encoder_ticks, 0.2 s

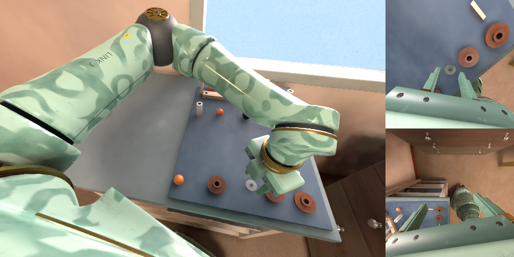R joints 153 73 -113 116 -117 137 -130, 390 -362 257, 0 0 -100, -84 -54 0, 110. L joints 108 6 -101 111 -117 94 34, 368 -34 46, 0 0 -100, -67 -74 0, 44. Torso joints 246. Base. Head 30 52. Camera 171 37 433, 53 31 -79, 50 -87 0
3792,2878,762,3369,722,3603,565,110,3272,2122,904,3310,722,3118,2429,44,246,0,0,2048,2390,2639

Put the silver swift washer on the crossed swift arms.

3791,2878,762,3368,722,3603,565,110,3262,2119,895,3307,713,3110,2435,44,246,0,0,2048,2389,2639
